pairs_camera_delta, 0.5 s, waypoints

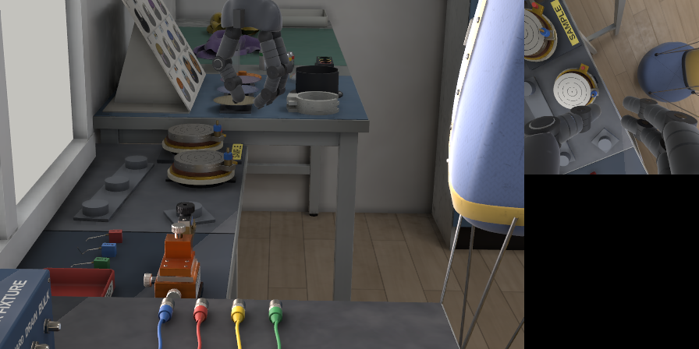R -19 -145 1553, 0 95 31, 87 15 -47, 30, tips 0 -27 176, 15 25 178, -15 25 178. Camera 512, 1 -95 -30

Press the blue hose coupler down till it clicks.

done
